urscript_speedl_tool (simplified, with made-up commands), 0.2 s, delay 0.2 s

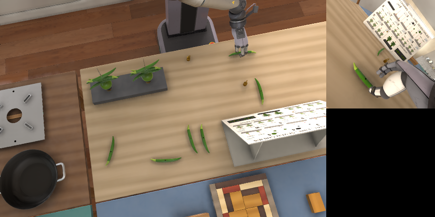R 297 1064 609, 8 100 -4, 19 -5 -98, 35, tips 12 16 105, 20 63 105, 6 63 105, -9 34 55. Base. Camera 1109, -3 95 31, 100 3 0

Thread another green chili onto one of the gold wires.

speedl(in_tool([-0.008, -0.002, 0.075, 0.00, 0.00, 0.00]), a=5)
rq_move(197)
set_thumb([-0.001, 0.013, 0.000])
set_index([0.000, -0.014, 0.000])
set_middle([0.000, -0.018, 0.000])
set_ring([0.000, 0.000, 0.000])
set_base([0.000, 0.000, 0.00])
